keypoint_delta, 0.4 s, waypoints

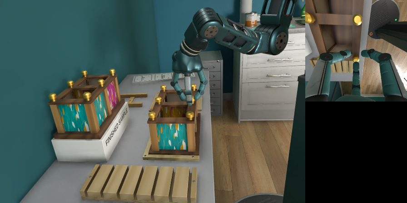R 84 331 748, 1 100 0, 78 -1 -63, 32, tips 0 -25 152, 21 12 151, -21 12 152. Base. Camera 525, -4 40 91, 99 11 0

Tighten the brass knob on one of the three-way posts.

R517512581483500477514501525t500499501i502501501m498501501 B500500500
